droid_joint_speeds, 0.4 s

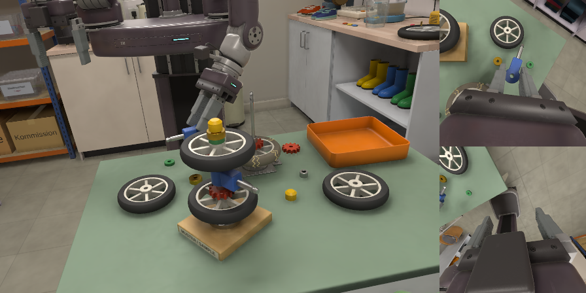R joints -7 6 18 123 0 34 7, 349 -156 261, 0 0 -100, 0 -100 0, 94. L joints 16 15 64 101 117 40 0, 387 146 109, 43 -48 -76, -74 -67 0, 30. Torso joints 779. Camera 1057 308 394, -88 -16 -45, -13 99 -9

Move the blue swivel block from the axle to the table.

[0.00, 0.03, -0.04, 0.03, 0.00, -0.02, 0.00, 0.00, -0.09, 0.52, 0.16, -0.41, 0.43, 0.18, -0.34, 0.89, 0.001]
